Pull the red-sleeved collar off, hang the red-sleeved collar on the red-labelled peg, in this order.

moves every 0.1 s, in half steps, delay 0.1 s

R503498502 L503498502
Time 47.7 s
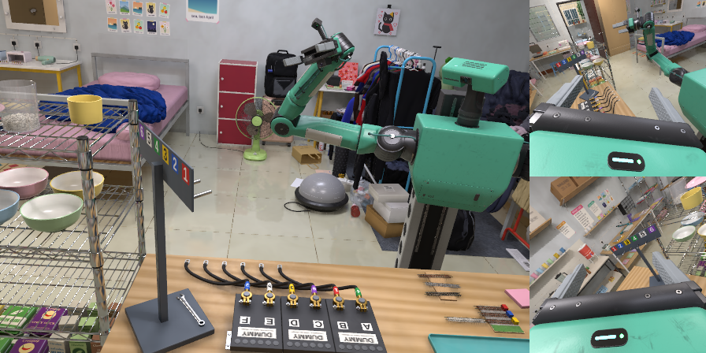C523 R528531548436507424433544560110e528602631 L683529477410513541543536583110e769603481

B501495505
B502483516
B505468531
B507455543
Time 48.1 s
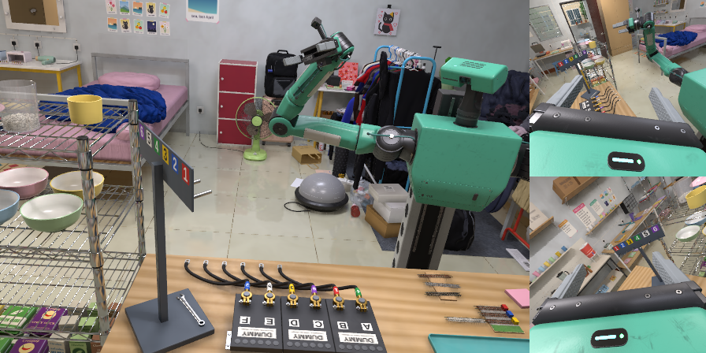C523 R525530539441506420430544556110e521602625 L683529478407512535537536585110e768603485

B509448550
B509447551
B508451547
B506461537
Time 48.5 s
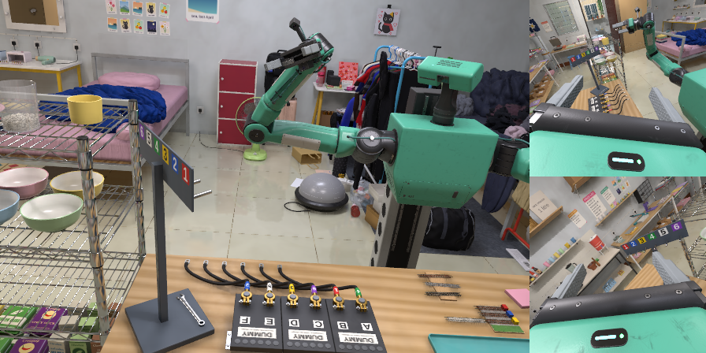C523 R513532519451507413423544546110e498602601 L678529479404513523526536590110e763603498

B504476523
hold
hold
hold
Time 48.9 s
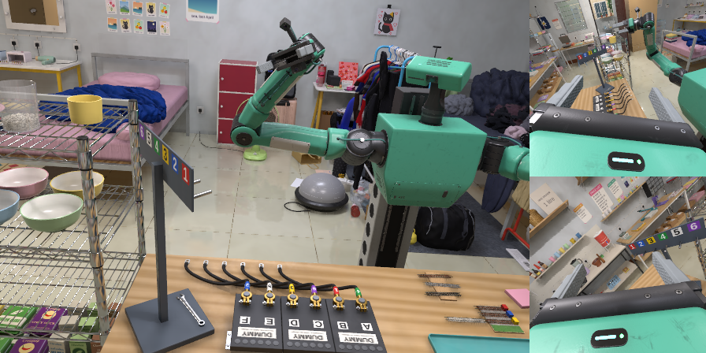C523 R513531513455507411421544543110e493601594 L679529479403513519523536591110e762604502

hold
hold
hold
hold
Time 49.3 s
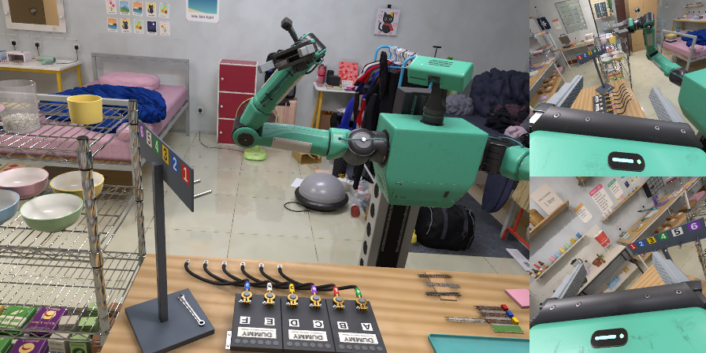C523 R511531512455507411421544543110e493603594 L678529479403513519523536591110e761603502

hold
hold
hold
R515522490507496502460
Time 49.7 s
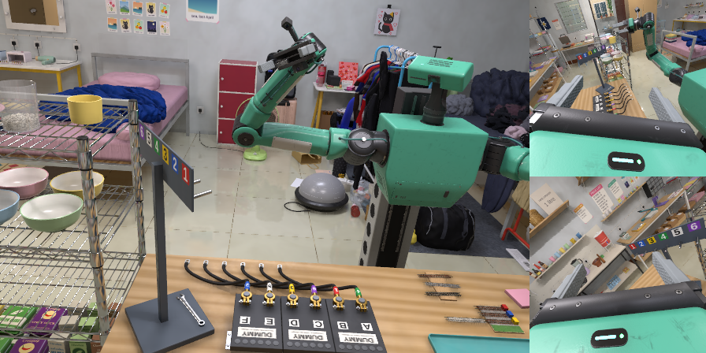C523 R512531512455507411421544543110e493602594 L678529479403513519523536591110e761603502

R531548478515492502460
R545574466523488502460
R551588458527484500460
R554598456528482502500
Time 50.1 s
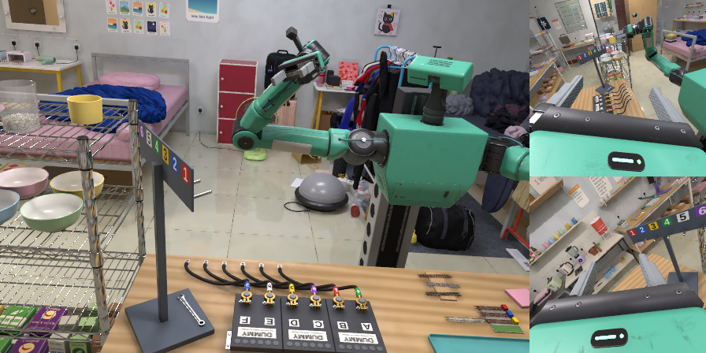C523 R521548504464522409417536542046e493606591 L678529479403513519523536591110e761603502

R554598458530482503500
R552598460530482503500
R552598460531482502500
R552600460531484502500
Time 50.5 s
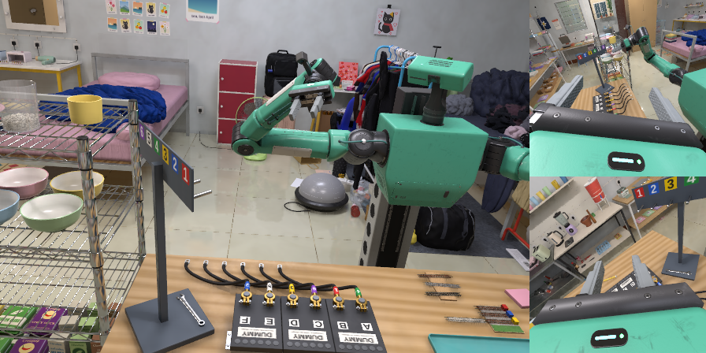C523 R530567495473539412411526538046e492608589 L678529479403513519523536591110e761603502

R551598461530484503500
R549600462528482502500
R547600462530482501500
R545602463531482502500
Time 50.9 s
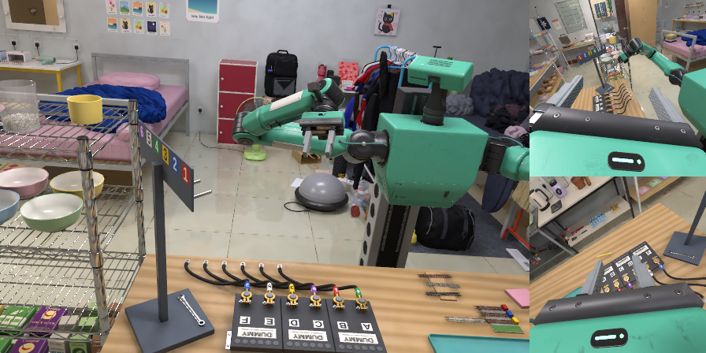C523 R540589486482557420407517532046e494596594 L678529479403513519523536591110e761603502

R544600465530482503500
R542602466528482502500
R539602466528482502500
R536602466528482502500
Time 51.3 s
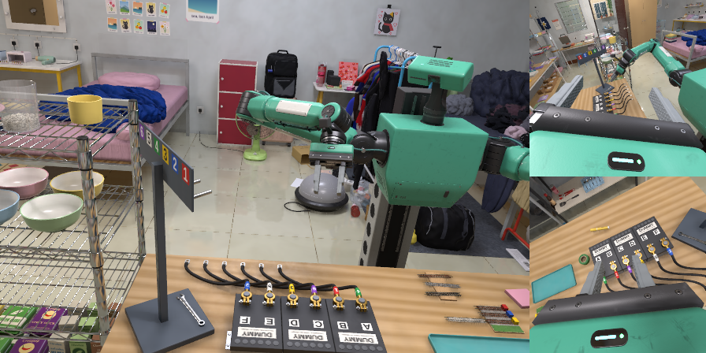C523 R550614477491575434403507522046e498577590 L678529479403513519523536591110e761603502

R535604467530482501500
R532604470530482501500
R529604469528482502500
R523606472528482502500
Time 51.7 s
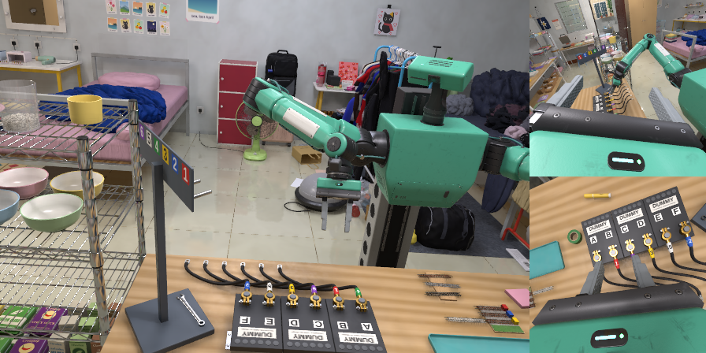C523 R556637470497587451401502510046e505566574 L678529479403513519523536591110e761603502

R519604473528484502500
R511588480523486502500
R507564486517488501500
R503534495
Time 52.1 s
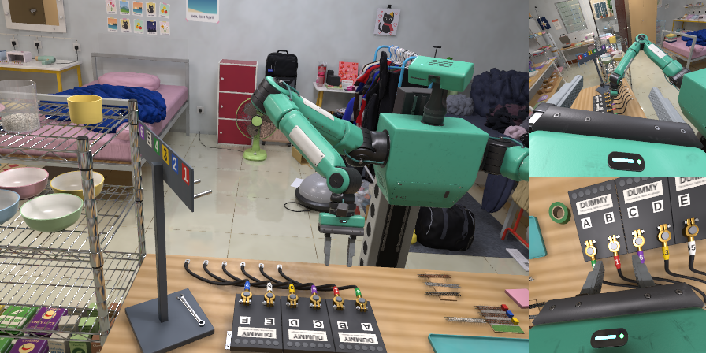C523 R558654466500594465400500502046e511564557 L678529479403513519523536591110e761603502

hold
hold
hold
hold
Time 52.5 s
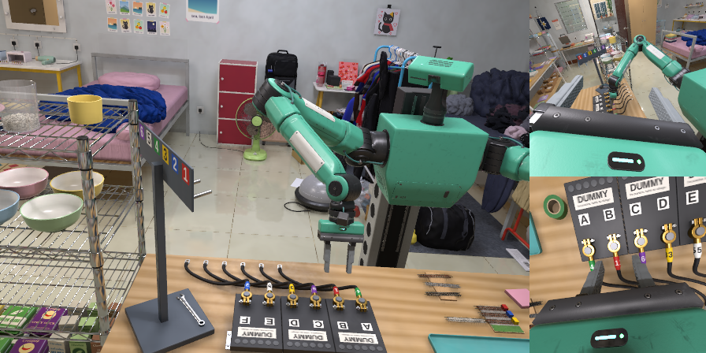C523 R558655466500594466400501501046e511565556 L678529479403513519523536591110e761603502

hold
R500496503
R501494504
hold
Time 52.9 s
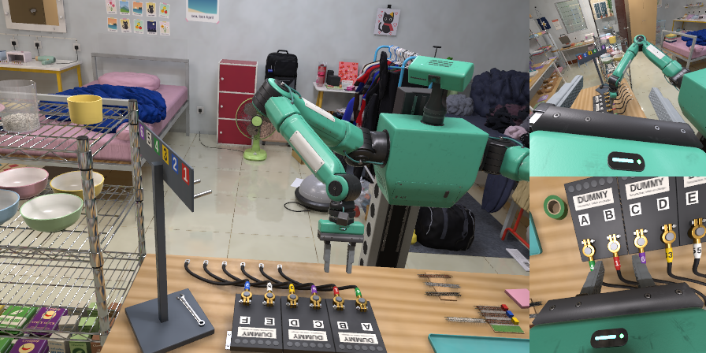C523 R558655466500594466400501501046e511565556 L678529479403513519523536591110e761603502

R501498502501500502500
R501498502
hold
R505510496e502508485
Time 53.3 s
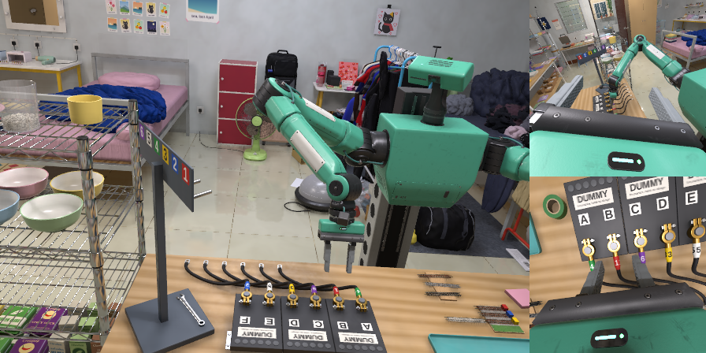C523 R558655466500594466400500501046e512564556 L678529479403513519523536591110e761603502

R509534486
R512556477
R509568474
R506564476
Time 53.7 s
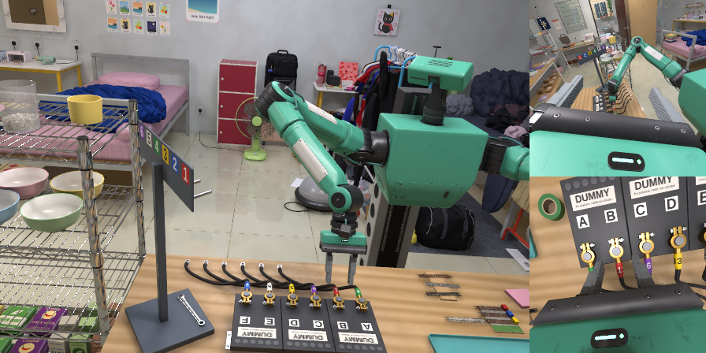C523 R560665462499594466400500501046e515567547 L678529479403513519523536591110e761603502

R501548483
R502532490
R500520494
R500510497
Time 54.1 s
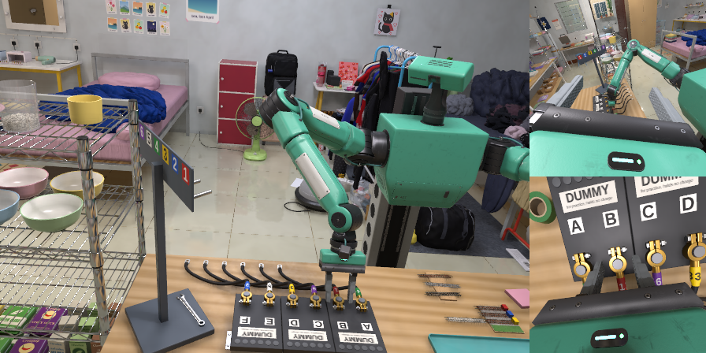C523 R560674458500594466400500501046e517569541 L678529479403513519523536591110e761603502

hold
R501498502
R501498502498500501460
R501498502498500501460
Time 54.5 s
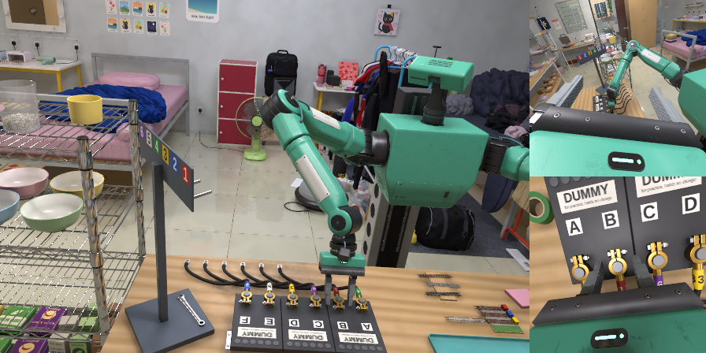C523 R560675458499594466400499501046e517570540 L678529479403513519523536591110e761603502

R503498503500500500460
hold
hold
hold
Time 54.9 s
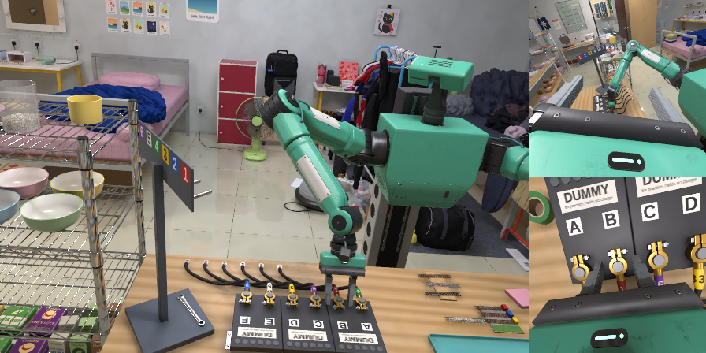C523 R560675458499594466400500501031e517569540 L678529479403513519523536591110e761603502

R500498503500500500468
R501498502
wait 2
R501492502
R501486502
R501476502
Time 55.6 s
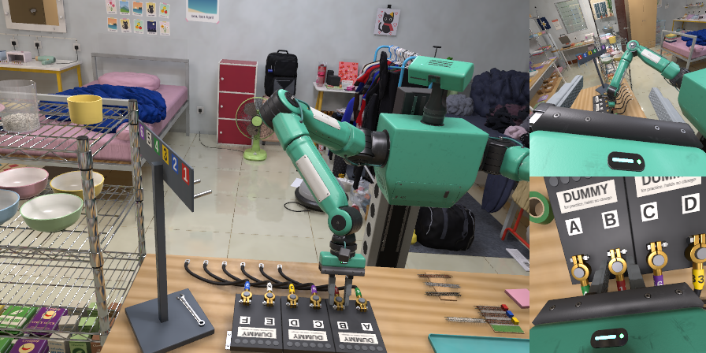C523 R560674458499594467400500501028e517569541 L678529479403513519523536591110e761603502

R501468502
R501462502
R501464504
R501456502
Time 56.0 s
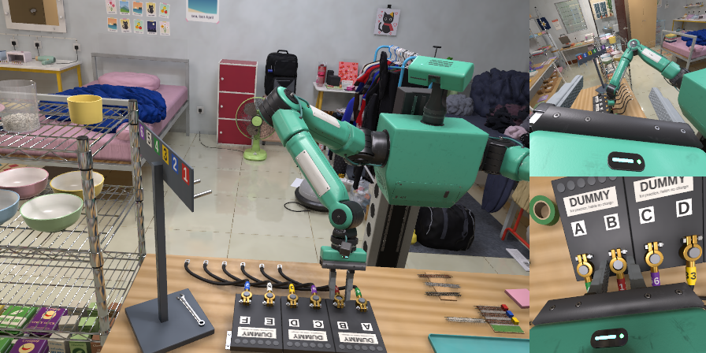C523 R560668458499594466400500501029e517567543 L678529479403513519523536591110e761603502

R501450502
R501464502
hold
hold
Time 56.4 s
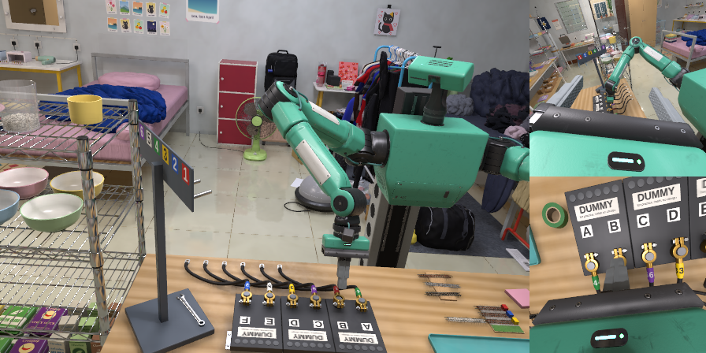C523 R560661458499594466400500501000e516565546 L678529479403513519523536591110e761603502

R501498502500500500540
R501498502500500500540
R500498503500500500540
R500498503500500500527
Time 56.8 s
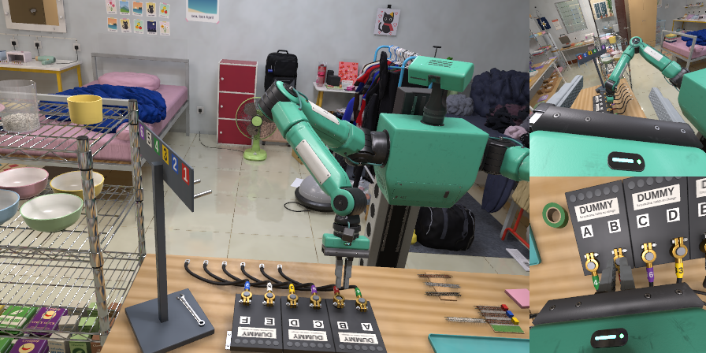C523 R560661458499594466400500501039e516565546 L678529479403513519523536591110e761603502

hold
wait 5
R503498503
hold
hold
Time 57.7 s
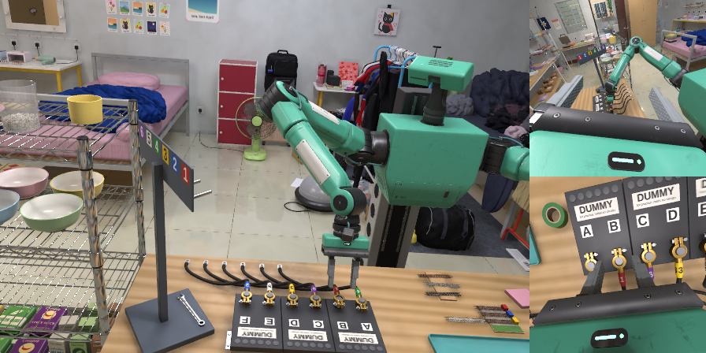C523 R560661458500594466400500501046e516565546 L678529479403513519523536591110e761603502

R501502504
R499522508500502500500
R496544511
R498548504498502501500
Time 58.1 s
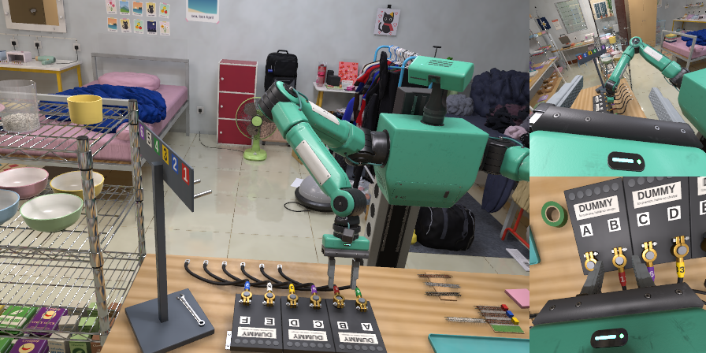C523 R560666459499594466400500502046e516566545 L678529479403513519523536591110e761603502

R500538494497502500500
R500526494
R500516497
R500506500
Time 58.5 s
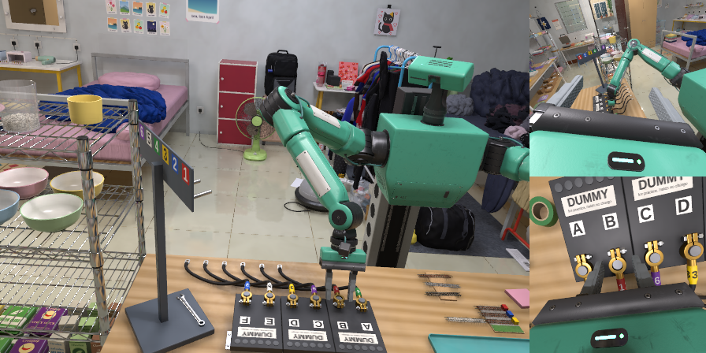C523 R560672458499594466400500503046e517568541 L678529479403513519523536591110e761603502

hold
R501498502
R501498502500500500460
R501498502500500500460
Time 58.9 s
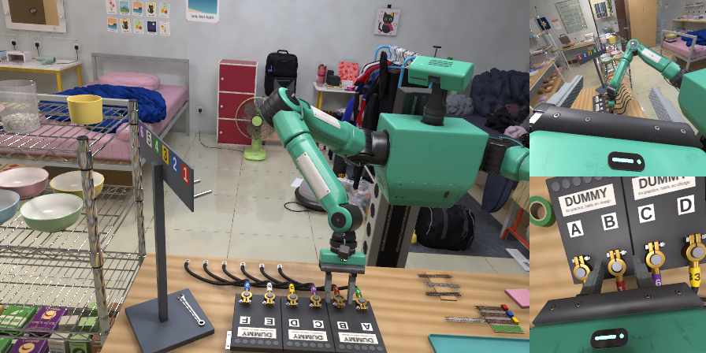C523 R560673458499594465400500503037e518568541 L678529479403513519523536591110e761603502

R501498502500500500462
hold
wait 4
R500492503
R500486503
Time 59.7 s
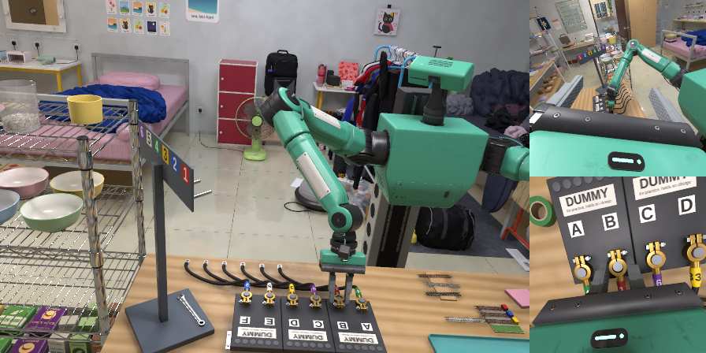C523 R560672458499594466400500503028e518568541 L678529479403513519523536591110e761603502

R500478503
R500474503
R501470502
R501462502
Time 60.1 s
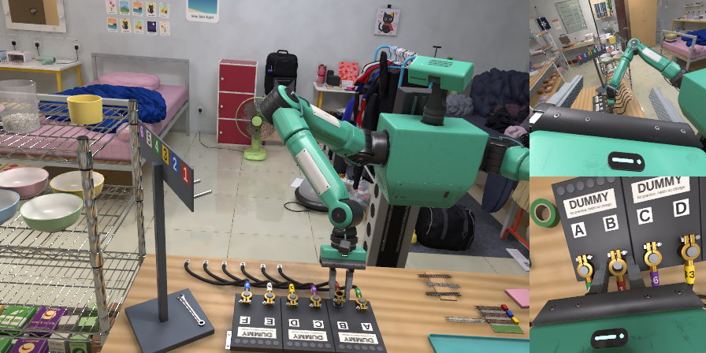C523 R560668458499594465400500503028e517567543 L678529479403513519523536591110e761603502

R501450502
R501446502
R501462502
hold
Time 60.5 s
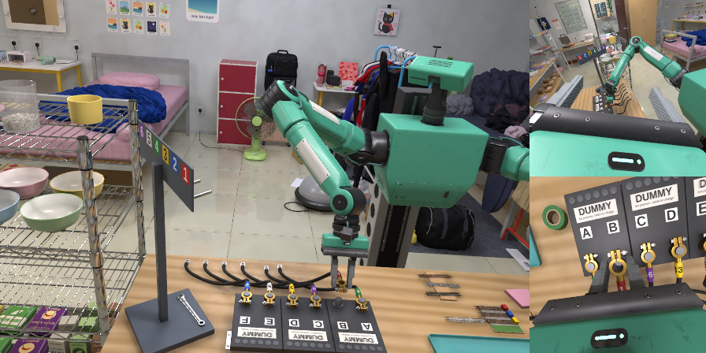C523 R560659458499594465400500503028e516564547 L678529479403513519523536591110e761603502

hold
hold
hold
R499472508494506505500
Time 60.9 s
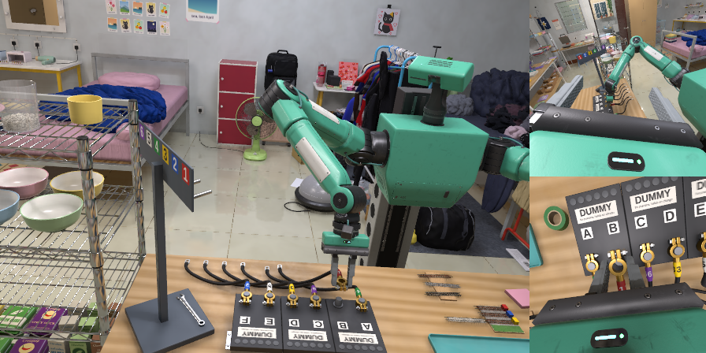C523 R560659458499594465400500503028e516564547 L678529479403513519523536591110e761603502

R498446513487512509500e504474523
R493422517479516513500
R486410517476520515500
R481400514475522517500
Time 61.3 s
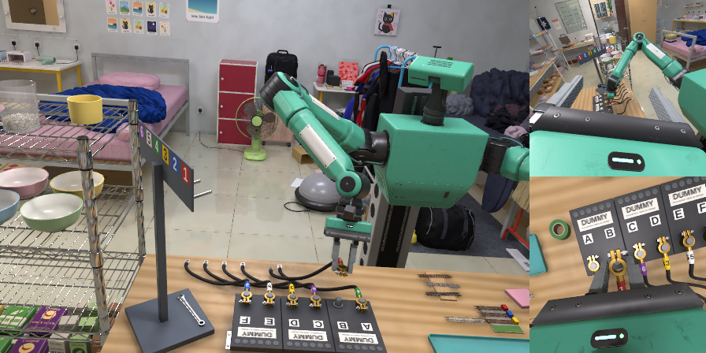C523 R558645461487588453401493514028e517556555 L678529479403513519523536591110e761603502

R477400510476522518500
R471402507476522518500
R467402505475522517500
R464402502475522517500
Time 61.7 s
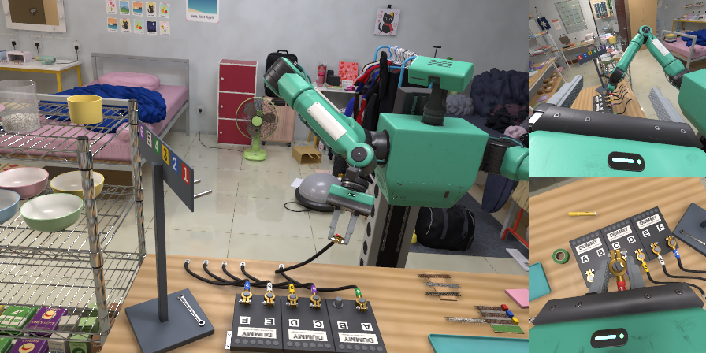C523 R552624462469575442406486532028e519548565 L678529479403513519523536591110e761603502

R460402500475522517500
R456404496475522517500e510480521
R452406494473522518500e492504512
R445410489473522518500e491508505
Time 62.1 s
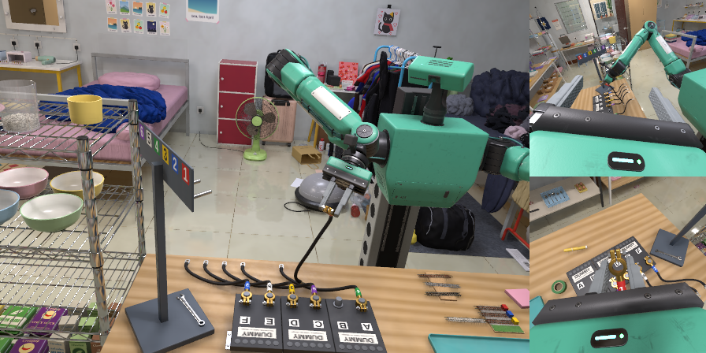C523 R541602461449556435416483551028e520545571 L679529479403513519523536591110e761603502

R440414486475522517500e503496503
R436418481475522517500e513486499
R433424478473522518500e515486493
R428434475473522518500
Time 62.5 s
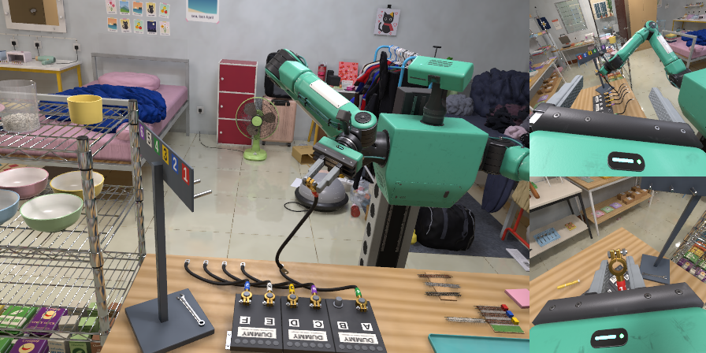C523 R529587457435540435426485565028e521544572 L678529479403513519523536591110e761603502

R423444469473522518500
R419458465473520518500
R416470462475520517500
R415486460475522517500
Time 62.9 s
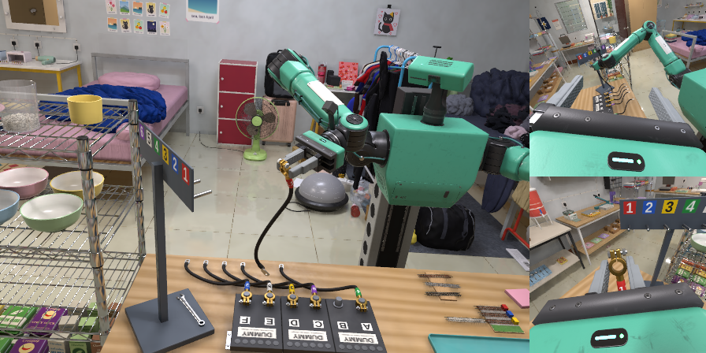C523 R511578449422519441439490578028e522545566 L678529479403513519523536591110e761603502

R418498460473522518500
R426510461476518515500
R436516466481514511500
R449520475488508508500
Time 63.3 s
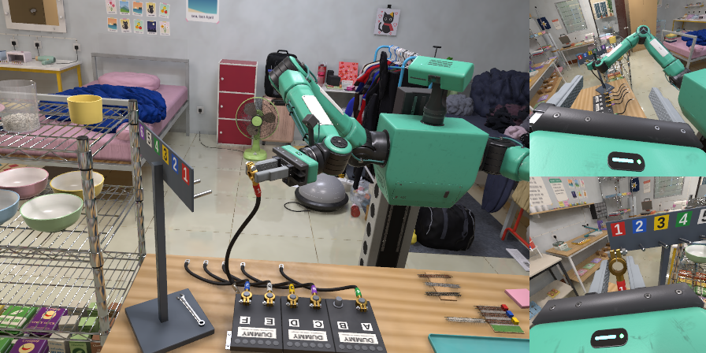C523 R495580440413502451451499587028e523550554 L678529479403513519523536591110e761603502

R464518483
R482508495
R496500501
R503496503
